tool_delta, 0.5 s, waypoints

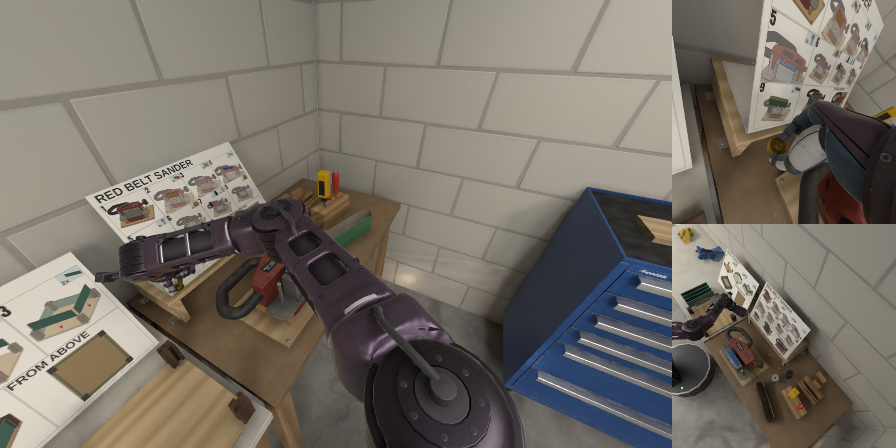R -388 491 408, -12 99 -2, -16 0 99, 11, tips 13 23 104, 13 56 105, 6 38 53, -9 36 47, -18 35 43. Base. Head -58 37. Camera 659, 0 60 80, 100 0 0

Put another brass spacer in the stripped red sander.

R459494461506502457489t501505499i501495499m500499501r500500500l500499501 B500500500
